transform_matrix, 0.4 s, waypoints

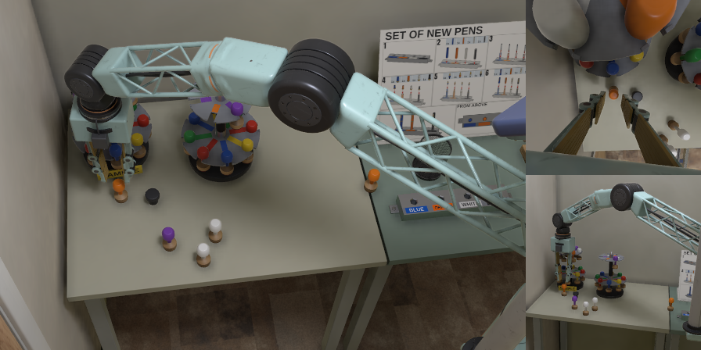R 568 898 898, 0 0 -100, -18 -98 0, 41. Camera -424 761 2296, 55 -12 -82, -15 -99 5
matrix: 0.984 -0.176 -0.004 0.568 -0.177 -0.984 -0.004 0.898 -0.003 0.004 -1.000 0.898; gripper: 0.041

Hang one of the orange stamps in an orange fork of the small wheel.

matrix: 0.984 -0.175 -0.003 0.570 -0.175 -0.984 0.000 0.897 -0.003 0.001 -1.000 0.859
